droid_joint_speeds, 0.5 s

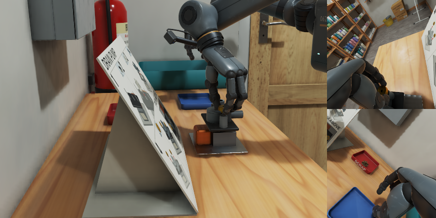R joints 71 89 -54 120 -102 72 -128, 508 -189 171, -1 0 -100, 100 0 -1, 14, tips 17 26 124, 25 67 125, 6 44 75, -13 40 66. L joints 113 53 -116 93 112 -100 166, 571 254 114, 0 -1 -100, 47 -88 1, 17, tips 17 -30 123, 25 -64 124, 6 -64 124, -13 -42 57. Torso joints 515. Camera 858 1059 341, -18 -95 -27, -98 19 -2

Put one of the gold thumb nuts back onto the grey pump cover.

[0.00, 0.00, 0.00, 0.00, 0.00, 0.00, 0.00, 0.86, 0.000, 0.000, 0.000, 0.000, 0.000, 0.000, 0.000, 0.000, 0.000, 0.000, 0.000, 0.000, -0.02, -0.01, 0.00, -0.01, -0.01, 0.01, 0.00, 0.98, 0.000, 0.000, 0.000, 0.000, 0.000, 0.000, 0.000, 0.000, 0.000, 0.000, 0.000, 0.000, 0.000]
